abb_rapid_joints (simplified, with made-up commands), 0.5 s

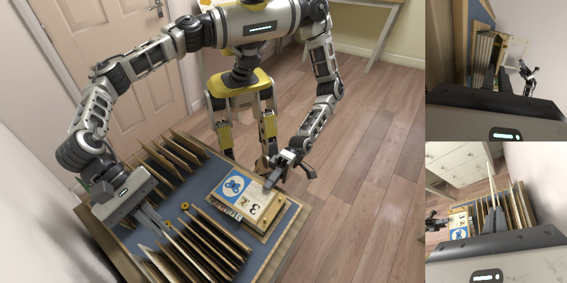R joints 75 64 -68 64 -68 62 -38, 596 -416 222, 55 45 -70, 53 -84 -13, 3. L joints 29 14 -64 79 5 6 -63, 484 -120 58, 54 -84 -5, 3 -4 100, 10. Torso joints 386. Base. Camera 804 -340 642, -69 14 -71, 28 96 -7
T_ROB_R: MoveAbsJ [75.1,63.9,-68.0,63.7,-67.5,61.5,-38.1], v10, fine, tool0;
T_ROB_R: g_MoveTo 2.5;
T_ROB_L: MoveAbsJ [29.0,14.3,-63.9,78.9,5.1,5.8,-62.9], v10, fine, tool0;
T_ROB_L: g_MoveTo 10.4;
Set_torso [386.4];
Set_base [0.0,0.0,0.0];

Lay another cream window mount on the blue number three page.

T_ROB_R: MoveAbsJ [75.5,64.8,-68.6,73.3,-63.2,67.1,-17.5], v200, fine, tool0;
T_ROB_R: g_MoveTo 0.0;
T_ROB_L: MoveAbsJ [24.6,20.2,-62.1,90.6,4.5,1.3,-63.2], v100, fine, tool0;
